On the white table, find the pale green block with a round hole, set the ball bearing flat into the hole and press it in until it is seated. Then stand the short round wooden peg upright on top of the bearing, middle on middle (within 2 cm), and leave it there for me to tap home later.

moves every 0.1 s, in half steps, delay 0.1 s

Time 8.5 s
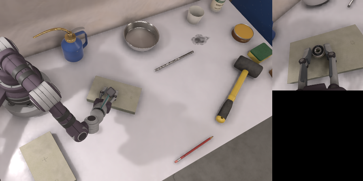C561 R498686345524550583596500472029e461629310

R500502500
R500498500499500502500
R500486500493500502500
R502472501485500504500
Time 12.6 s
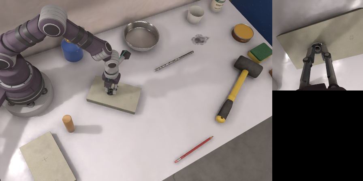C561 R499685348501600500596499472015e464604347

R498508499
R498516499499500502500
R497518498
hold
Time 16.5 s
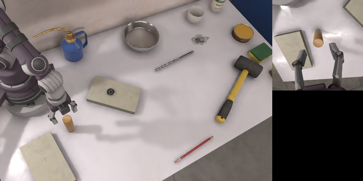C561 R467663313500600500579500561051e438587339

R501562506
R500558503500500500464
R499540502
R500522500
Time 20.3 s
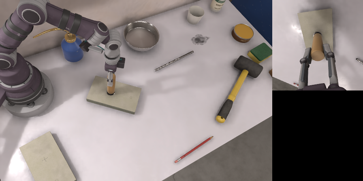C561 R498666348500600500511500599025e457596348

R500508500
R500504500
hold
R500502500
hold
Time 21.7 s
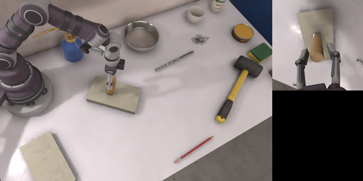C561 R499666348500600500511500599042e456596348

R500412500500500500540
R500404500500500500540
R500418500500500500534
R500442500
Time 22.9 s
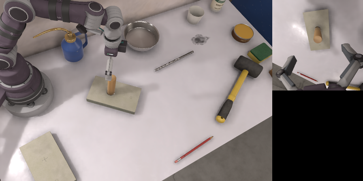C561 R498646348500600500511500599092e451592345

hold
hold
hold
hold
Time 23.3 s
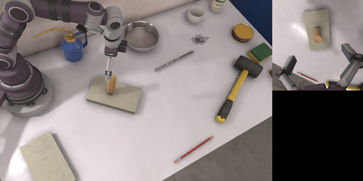C561 R498646348500600500511500599092e451592345

done
